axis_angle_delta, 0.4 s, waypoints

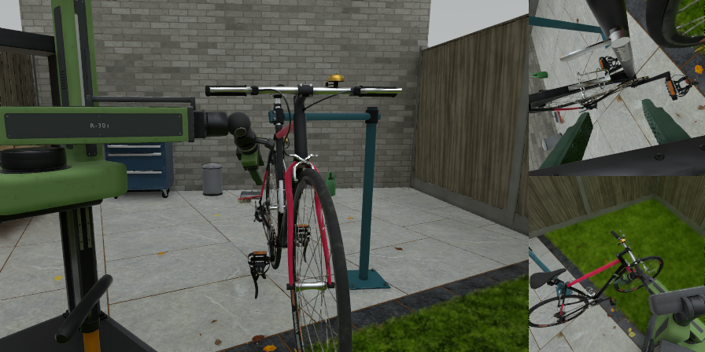R 261 626 792, -27 68 -68, 42 -55 -72, 71. Camera 1067 -298 993, -64 75 -17, 76 65 0

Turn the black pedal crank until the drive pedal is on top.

position: -8.1 6.4 -0.1; rotation: 0.31 -0.92 0.22 6.3
